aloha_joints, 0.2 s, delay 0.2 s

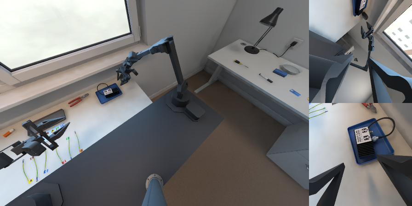R joints 18 27 99 50 46 84, 493 -211 124, 10 61 -78, 99 -16 0, 66. L joints 41 -22 148 117 36 167, 259 161 296, 28 -92 -25, 53 -7 85, 32. Camera -154 -44 752, 41 -34 -85, -64 -77 0
[0.709, -0.390, 2.576, 2.048, 0.620, 2.922, 0.48, 0.316, 0.475, 1.721, 0.868, 0.807, 1.470, 1.00]

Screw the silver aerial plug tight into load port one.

[0.709, -0.390, 2.577, 2.048, 0.620, 2.922, 0.48, 0.308, 0.462, 1.731, 0.862, 0.821, 1.466, 1.00]
